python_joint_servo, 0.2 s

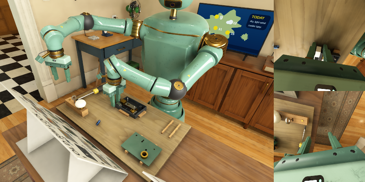R joints 115 40 -105 71 -111 105 -28, 598 -304 128, 0 0 -100, 41 -91 0, 58. L joints 76 -3 -67 79 110 -137 -147, 475 -57 30, 0 1 -100, -100 1 0, 24. Torso joints 233. Base. Camera 938 426 551, -66 -50 -56, -62 78 4
right.servo_j([2.002, 0.694, -1.840, 1.233, -1.940, 1.828, -0.487])
right.gripper.move(0.058)
left.servo_j([1.318, -0.049, -1.161, 1.382, 1.915, -2.384, -2.573])
left.gripper.move(0.024)
torso.move(0.233)
base.move(0.000, 0.000, 0.000)

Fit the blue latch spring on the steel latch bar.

right.servo_j([1.999, 0.685, -1.836, 1.240, -1.940, 1.826, -0.469])
left.servo_j([1.334, -0.047, -1.163, 1.384, 1.936, -2.390, -2.562])
